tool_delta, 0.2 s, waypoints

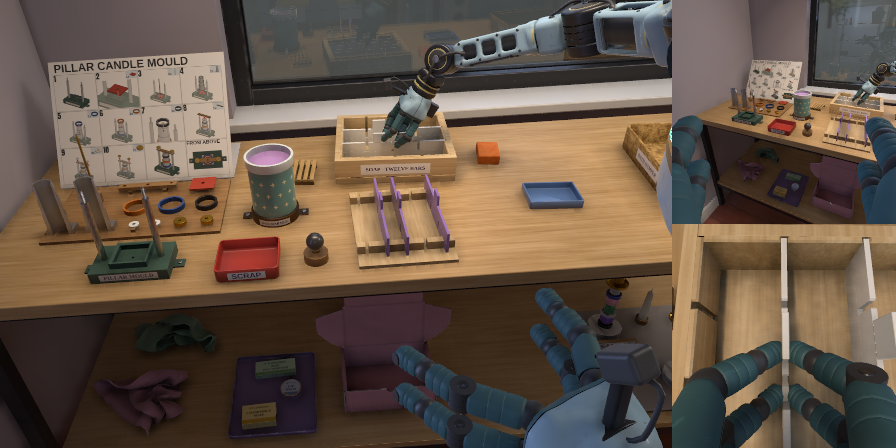R 106 603 1229, -50 86 4, 3 -3 100, 0, tips 19 -6 130, 19 8 130, -19 8 130, -19 -6 130. L 97 328 301, -45 8 89, 89 3 45, 112, tips 19 66 131, 19 -66 131, -19 -66 131, -19 66 131. Base. Camera 677, -3 57 82, 100 5 0

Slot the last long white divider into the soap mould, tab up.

R500500500500500500500t500499500i500501500m500501500r500499500 L500500500500500500500 B500500500
